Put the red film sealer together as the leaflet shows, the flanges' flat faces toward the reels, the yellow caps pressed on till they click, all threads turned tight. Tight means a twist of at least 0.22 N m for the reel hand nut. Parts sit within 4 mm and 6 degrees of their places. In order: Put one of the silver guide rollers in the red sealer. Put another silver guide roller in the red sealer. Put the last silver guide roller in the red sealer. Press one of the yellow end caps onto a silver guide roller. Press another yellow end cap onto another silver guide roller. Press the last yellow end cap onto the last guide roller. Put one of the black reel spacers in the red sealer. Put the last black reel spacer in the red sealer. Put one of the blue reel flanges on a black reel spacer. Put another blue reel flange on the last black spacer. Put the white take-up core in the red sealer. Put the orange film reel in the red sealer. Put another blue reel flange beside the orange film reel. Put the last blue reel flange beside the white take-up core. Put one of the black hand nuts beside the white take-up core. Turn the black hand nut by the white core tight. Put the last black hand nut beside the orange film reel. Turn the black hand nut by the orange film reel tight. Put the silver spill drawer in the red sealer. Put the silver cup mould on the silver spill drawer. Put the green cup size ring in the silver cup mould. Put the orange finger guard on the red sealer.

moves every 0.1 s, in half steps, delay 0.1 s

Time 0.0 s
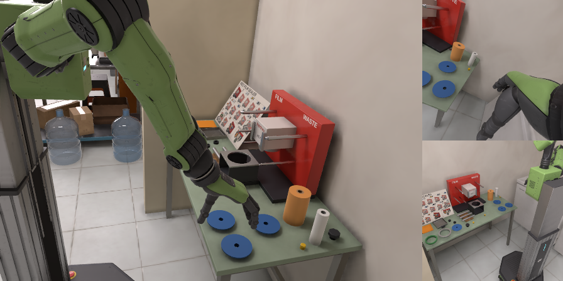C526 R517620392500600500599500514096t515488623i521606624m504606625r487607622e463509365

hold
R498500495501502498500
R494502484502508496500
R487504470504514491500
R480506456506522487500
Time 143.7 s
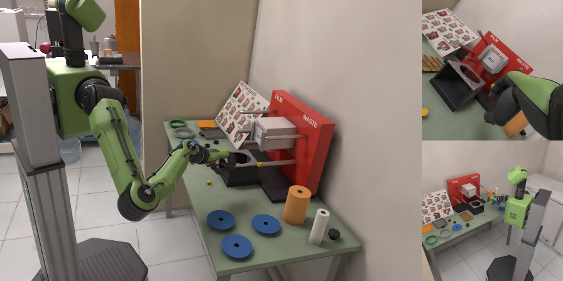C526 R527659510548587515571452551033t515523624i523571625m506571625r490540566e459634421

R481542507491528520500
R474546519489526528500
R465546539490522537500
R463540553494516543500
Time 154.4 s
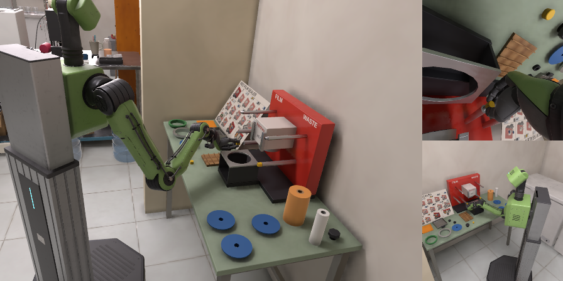C526 R542661574596500527486585551009t515533624i524557625m506556625r490543555e465662493

hold
hold
hold
Rt501512496
hold
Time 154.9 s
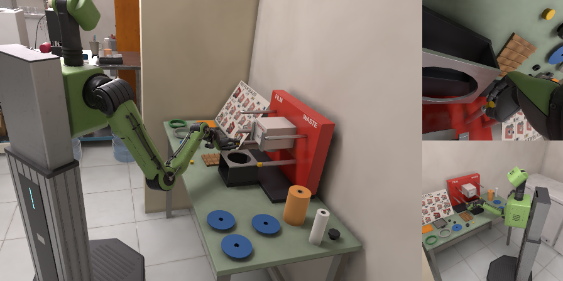C526 R542661574596500527486585551009t515532624i524557626m506556625r490543555e465662493

Rm500495498
Rt502512496i499492497
Rt502513496
R501500503
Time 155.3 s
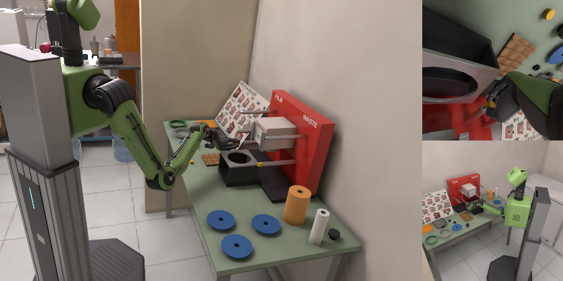C526 R542661574596500527486585551009t515533623i524557626m506556625r490543555e465662493

R506502505i498492497m500494497
R515502507496500498500
R519500506495500498500
R515500507
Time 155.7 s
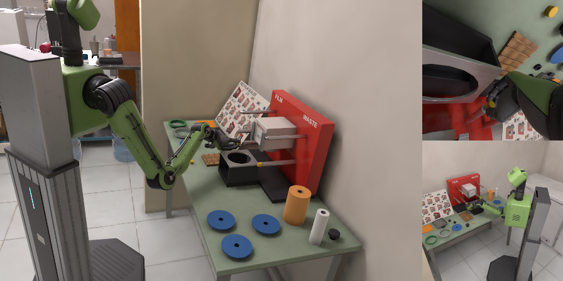C526 R544661575596500527486586550009t515533624i524557625m507556625r490543555e466662495

R506498507
R501498503t502514496
R500496500498500499500m499494497
R501496498496500498500t502515495i498491497m499493497
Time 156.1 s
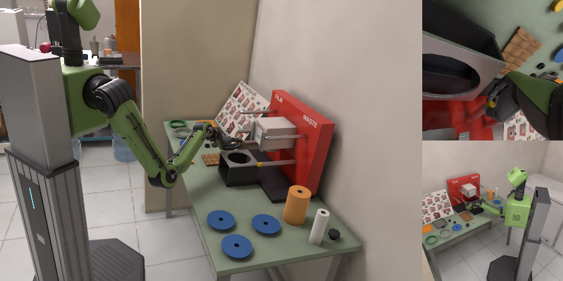C526 R546661576596500527487586549009t515533624i524557625m507556625r490543555e467661496

R502498496
R502500496498500499500
hold
R503502499
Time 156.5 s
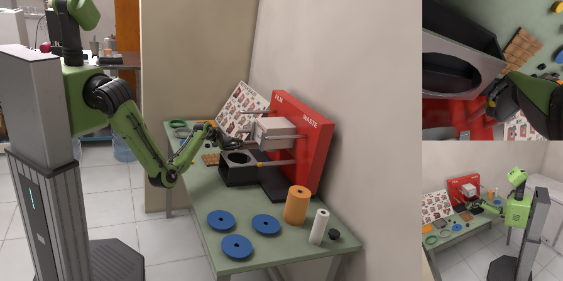C526 R546661575596500527487587547008t515534623i525557626m506556625r490543555e467661495

R502504501502500501500
R499504502
R500502504502500501500
R506500505498500499500
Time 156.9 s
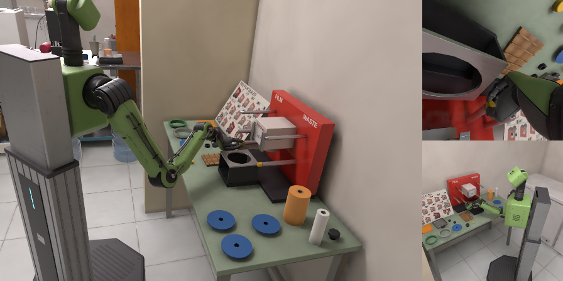C526 R546662575596500527487587548008t515533623i525556626m506556625r490543555e467661496

R514498504494500499500
R518498504494500499500
R515500505496500498500
R514500504
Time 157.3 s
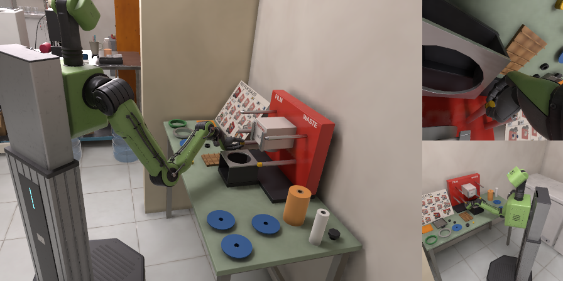C526 R548661576596500527487588545008t515533623i525556625m506555625r490543555e468660497

hold
hold
R504504502500500500500
hold
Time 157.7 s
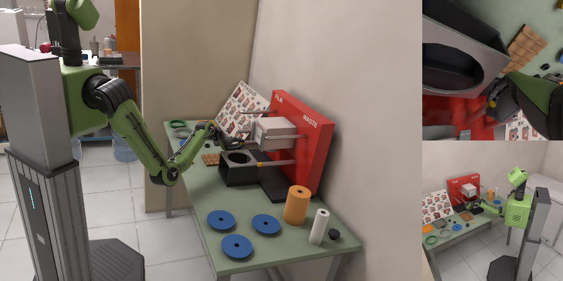C526 R548661576596500527487588545008t515533623i525556625m506555625r490543555e468660497

hold
Rt503516495i497491496m500496498
R502502501
hold
hold
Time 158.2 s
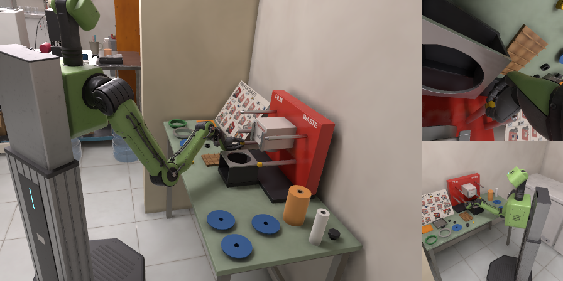C526 R548662576596500527487588545008t516532624i524556625m506555625r490543555e468661497

hold
hold
R500500500
hold
hold
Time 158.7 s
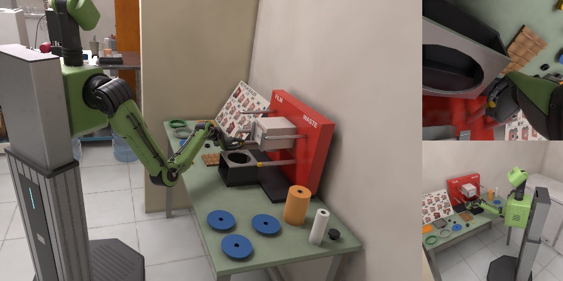C526 R548662576596500527487588545009t515532624i524556625m506555625r490543555e468661497

hold
Rt501510497i499494498m500497499
Rt500502500i500499500m500499500
Rt500499500i500501500m500501500
Rt500498500i500503500m500503500
Rt500497500i500504500m500504500
Rt500494500i500509500m500510500r500499502
Rt500494500i500508500m500510500r500499505
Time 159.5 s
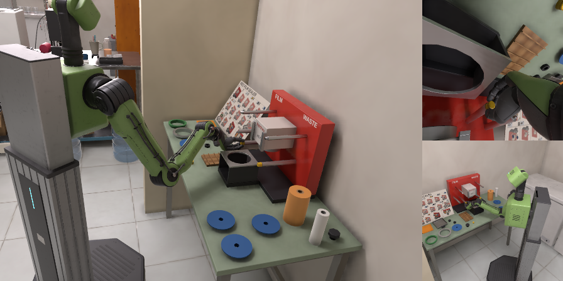C526 R548662576596500527487588545016t515529624i524560625m506559625r490543556e468661497

Rt500498500r500497506
Rr500498506
Rr500499505
R496500500500500500500
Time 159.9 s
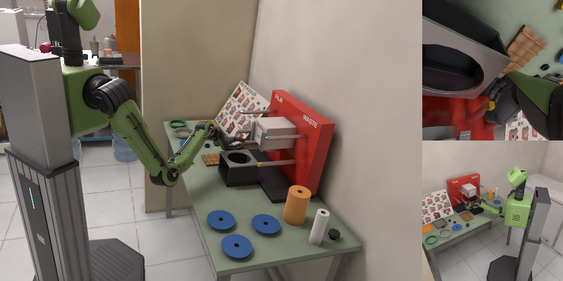C526 R548662576596500527487588545027t515525624i524567625m506568625r490540564e468661497

R486498496r500500502
R470496493501498503500
R453496488506500507500r500500501
R446494484513508515500
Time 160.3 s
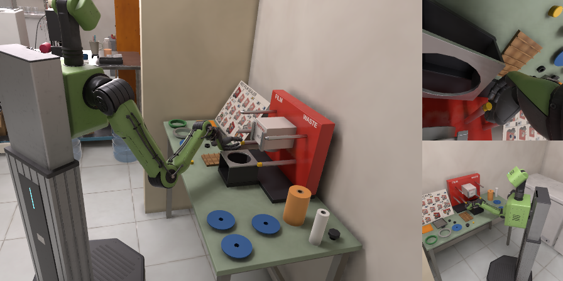C526 R542661574596502527485587547027t515525624i524567625m506568625r490540566e465662495

R454488486522520525500
R467484491530530531500t500497500i500504500m500503500
R479482497534536533500
R487484499534538533500
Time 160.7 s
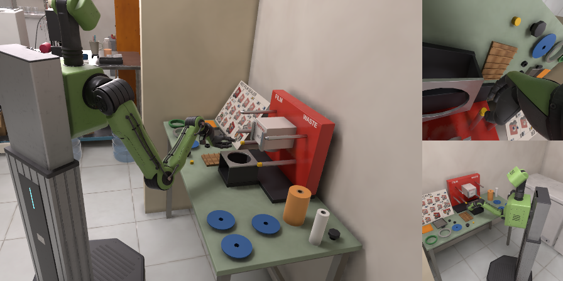C526 R534659571598519510479571567032t515523624i524570625m506570625r490540566e464663496

R489484500534538533500
R488484501534538533500
R488484503534540533500
R485486504531540534500
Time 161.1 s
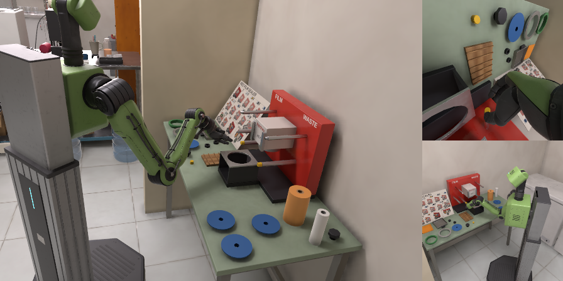C526 R531656571590542490488547587033t515523624i524571625m506571625r490540566e466661502

R480488504531540534500
R477494503530540531500
R469500501529540533500
R462508501529540533500
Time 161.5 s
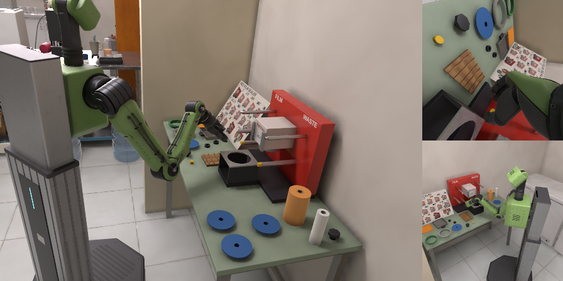C526 R525656571571566478507525597034t515523624i524571625m506571625r490540566e467660508

R456520500529540533500
R451528496529540533500
R450532495530542531500
R450534495530542531500
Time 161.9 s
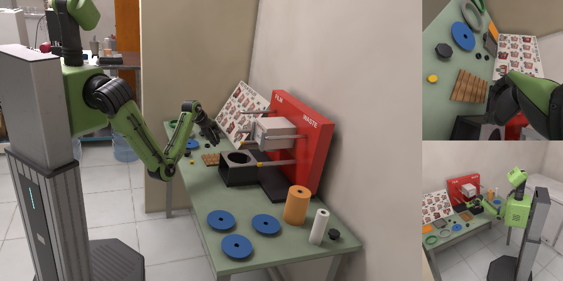C526 R515661570549584477529510595034t515523624i524571625m506571625r490540566e464661508

R450536495530542531500
R449536492530542531500
R450534493528542530500
R457530494525540527500
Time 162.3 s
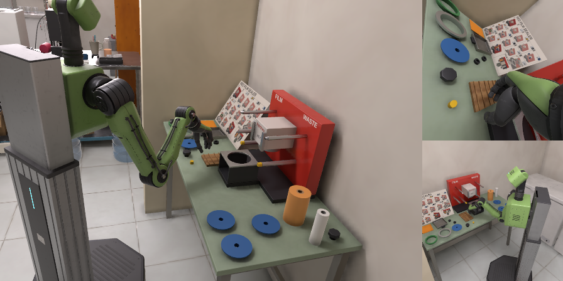C526 R502670569518598488560499580034t515523624i524571625m506571625r490540566e455666502

R468522494519532522500
R477516496513522515500
R486510498508514510500
R492504499504508506500
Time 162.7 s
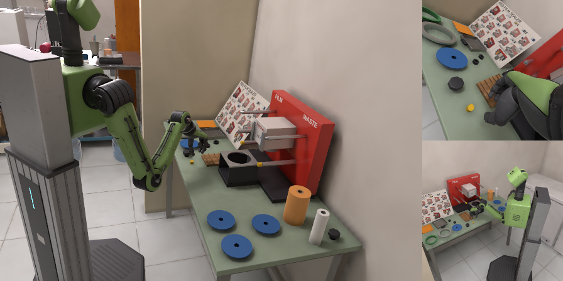C526 R496674569505600497574499567034t515523624i524571625m506571625r490540566e451668499

hold
hold
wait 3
R488520512503496503500
R479538521504494506500
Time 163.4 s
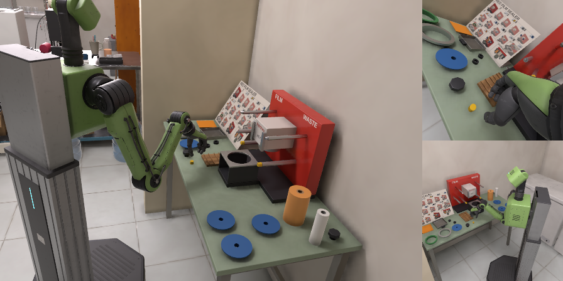C526 R496675569503600498575499567034t515523624i524571625m506571625r490540566e449668499

R480544520502494505500
R484540515503494503500
R490536507
R497530503502498501500
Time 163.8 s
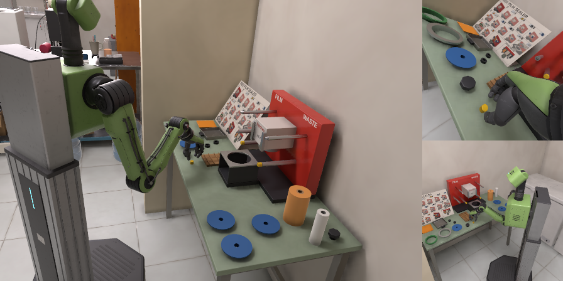C526 R491684573500600499572501570034t515523624i524571625m506571625r490540566e443670498

R499522502
R498518499
hold
R500502500
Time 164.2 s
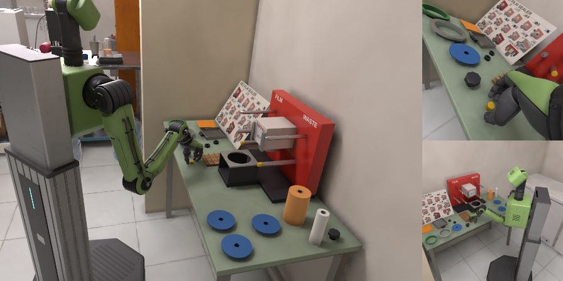C526 R491689573500600500571500570034t515523624i524571625m506571625r490540566e442670497

hold
hold
R500500500t500504500i500496500m500497500
Ri500495500m500496500
Rt500504500i500495500m500496500
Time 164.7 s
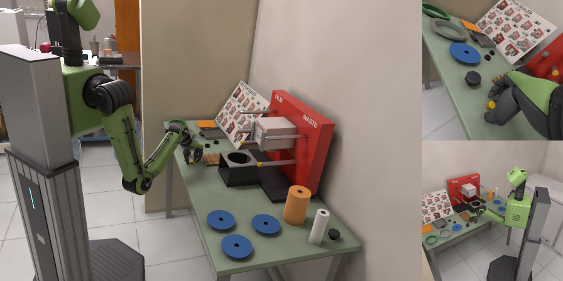C526 R491689573500600500571500570028t515525624i524568625m506568625r490540566e442670497

Rt500503500i500495500m500496500
Rt500503500i500495500m500496500
Rt500503500i500495500m500496500
Rt500503500i500494500m500496500
